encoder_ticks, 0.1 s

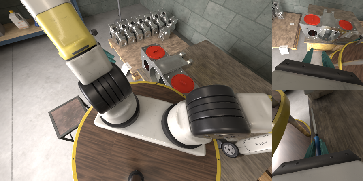R joints 77 77 -11 119 79 37 -32, 185 -301 560, 37 54 -76, 73 -67 -12, 20. L joints 52 26 1 132 53 43 24, 408 305 880, 36 -55 -75, -83 -55 0, 36. Camera -72 18 1386, 50 14 -86, 26 -96 0
2920,2922,1921,3408,2948,2468,1681,20,2644,2343,2057,3546,2646,2542,2324,36

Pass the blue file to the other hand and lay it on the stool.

2920,2922,1921,3408,2948,2468,1682,0,2642,2342,2056,3546,2645,2541,2327,54
